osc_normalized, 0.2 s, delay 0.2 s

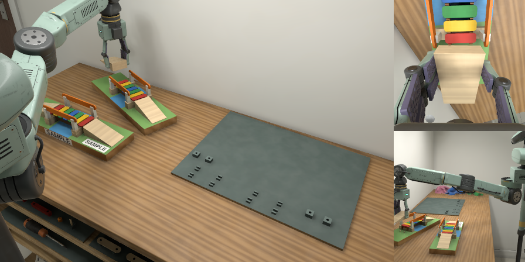R 853 267 138, 0 0 -100, -91 42 0, 57. Base. Camera -31 -551 693, 71 38 -60, 49 -87 2

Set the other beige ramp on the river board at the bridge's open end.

[0.008, 0.034, -0.120, 0.002, -0.001, 0.021, 0.20, 0.000, 0.000, 0.000]
